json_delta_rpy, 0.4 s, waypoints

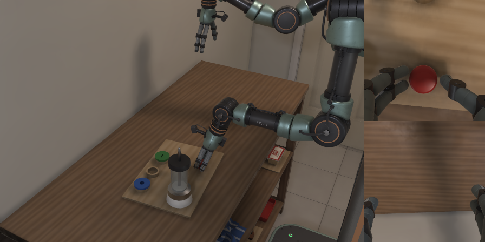R 615 -86 307, 0 0 -100, 0 100 0, 126, tips 0 -75 146, 12 74 147, -12 74 147. L 436 310 38, 31 5 -95, 16 -99 0, 43, tips 0 31 145, 12 -30 146, -12 -30 147. Base. Camera -33 1335 928, 40 -74 -54, -88 -47 0

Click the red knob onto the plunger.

{"right": {"position": {"x": 0.2, "y": 0.2, "z": -0.1}}, "left": {"position": {"x": 1.4, "y": 0.8, "z": -1.3}, "grip": 0.31, "thumb": {"thumb_x": 0.0, "thumb_y": -3.6, "thumb_z": 0.0}, "index": {"index_x": 0.0, "index_y": 4.8, "index_z": 0.0}, "middle": {"middle_x": 0.0, "middle_y": 5.8, "middle_z": -0.9}}, "base": {"forward": 0.0, "left": 0.1, "turn_left": 0.0}}
